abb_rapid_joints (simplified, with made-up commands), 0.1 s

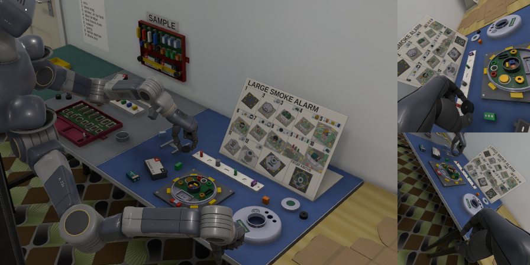R joints 67 75 -63 46 97 -94 -82, 496 -493 112, 0 0 -100, 50 86 0, 7, tips 15 31 125, 16 62 125, 6 44 74, -10 40 66, -21 39 60. L joints 32 56 -72 96 38 -74 29, 540 58 78, 2 -2 -100, -92 40 -2, 15, tips 14 -25 124, 16 -65 125, 7 -45 63, -10 -42 56, -22 -42 51. Torso joints 552. Base. Camera 209 -1402 1070, 21 82 -53, 97 -25 -1
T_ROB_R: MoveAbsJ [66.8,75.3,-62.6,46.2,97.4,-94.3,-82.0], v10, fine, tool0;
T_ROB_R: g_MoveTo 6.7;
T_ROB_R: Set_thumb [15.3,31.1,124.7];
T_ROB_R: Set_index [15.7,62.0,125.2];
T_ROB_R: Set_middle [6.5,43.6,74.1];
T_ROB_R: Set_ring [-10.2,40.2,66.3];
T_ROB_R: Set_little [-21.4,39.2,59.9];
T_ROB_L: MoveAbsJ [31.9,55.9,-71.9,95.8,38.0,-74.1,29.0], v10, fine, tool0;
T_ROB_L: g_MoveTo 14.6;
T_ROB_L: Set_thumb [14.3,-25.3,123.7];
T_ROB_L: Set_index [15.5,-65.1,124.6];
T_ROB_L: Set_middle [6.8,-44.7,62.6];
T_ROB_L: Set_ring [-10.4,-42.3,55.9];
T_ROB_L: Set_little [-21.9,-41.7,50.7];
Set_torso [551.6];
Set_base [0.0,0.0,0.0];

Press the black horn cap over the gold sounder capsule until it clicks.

T_ROB_R: MoveAbsJ [66.9,75.5,-62.6,46.2,97.5,-94.4,-81.8], v10, fine, tool0;
T_ROB_R: g_MoveTo 6.5;
T_ROB_R: Set_thumb [15.2,31.7,125.0];
T_ROB_R: Set_index [15.6,62.4,125.3];
T_ROB_R: Set_middle [6.4,43.6,73.9];
T_ROB_R: Set_ring [-10.2,40.2,66.4];
T_ROB_R: Set_little [-21.1,39.0,60.2];
T_ROB_L: MoveAbsJ [23.7,57.2,-72.0,93.7,36.3,-73.8,33.7], v400, fine, tool0;
T_ROB_L: g_MoveTo 0.0;
T_ROB_L: Set_thumb [15.7,-38.6,120.6];
T_ROB_L: Set_index [16.5,-54.4,121.5];
T_ROB_L: Set_middle [6.8,-44.8,62.5];
T_ROB_L: Set_ring [-10.6,-42.5,55.7];
T_ROB_L: Set_little [-21.5,-41.7,50.7];
Set_torso [550.1];
